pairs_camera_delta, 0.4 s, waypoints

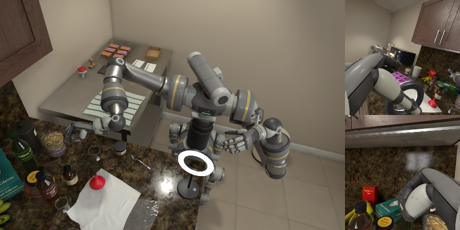R -410 102 869, -64 76 -10, -74 -64 -21, 0, tips 18 37 67, 14 40 105, 5 36 63, -8 34 55, -19 32 50. L 209 89 868, -94 12 31, 26 -35 90, 81, tips 13 10 103, 18 -89 104, 3 -89 105, -11 -90 102, -24 -88 86. Camera 969, 10 -72 -68

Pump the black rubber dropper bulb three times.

R: position x=-11 y=+51 z=+32 rotation rx=+3.2 ry=-2.1 rz=-0.2 thumb thumb_x=+0 thumb_y=+0 thumb_z=+0 index index_x=+0 index_y=+1 index_z=+0 middle middle_x=+0 middle_y=+0 middle_z=+1 ring ring_x=+0 ring_y=+0 ring_z=+0 little little_x=+0 little_y=+0 little_z=+1 | L: position x=+0 y=+0 z=+0
